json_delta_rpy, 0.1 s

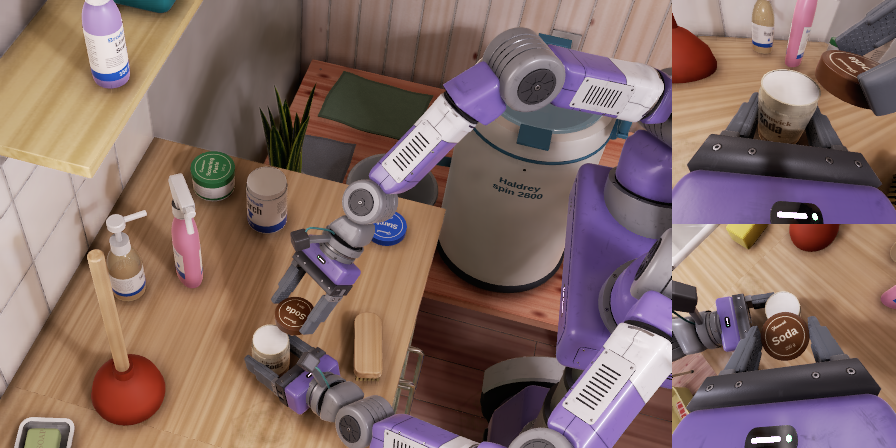R 569 200 116, 39 51 -77, 79 -61 0, 65. L 603 237 37, 82 -52 -24, -53 -85 0, 62. Camera 384 1017 1358, 10 -63 -77, -97 -22 5

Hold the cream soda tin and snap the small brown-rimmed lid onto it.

{"right": {"position": {"x": 7.3, "y": 8.9, "z": -0.3}, "grip": 0.56}, "left": {"position": {"x": 0.0, "y": -0.1, "z": 0.0}, "grip": 0.53}}
